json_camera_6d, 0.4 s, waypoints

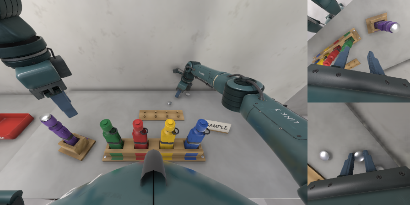R 160 -55 734, -21 60 77, 50 -61 61, 26. L -221 9 285, 0 71 70, -68 -51 52, 48. Base. Head 0 45. Camera 498, 0 -71 -71
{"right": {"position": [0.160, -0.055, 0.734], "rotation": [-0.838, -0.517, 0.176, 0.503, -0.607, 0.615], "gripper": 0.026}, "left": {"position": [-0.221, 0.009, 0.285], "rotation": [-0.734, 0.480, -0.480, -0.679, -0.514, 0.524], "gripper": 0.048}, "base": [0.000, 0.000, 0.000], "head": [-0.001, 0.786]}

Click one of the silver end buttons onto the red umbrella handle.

{"right": {"position": [0.152, -0.082, 0.690], "rotation": [-0.879, -0.458, 0.128, 0.427, -0.640, 0.639], "gripper": 0.000}, "left": {"position": [-0.221, 0.009, 0.285], "rotation": [-0.735, 0.479, -0.480, -0.679, -0.520, 0.518], "gripper": 0.048}, "base": [-0.001, -0.001, 0.001], "head": [-0.002, 0.786]}
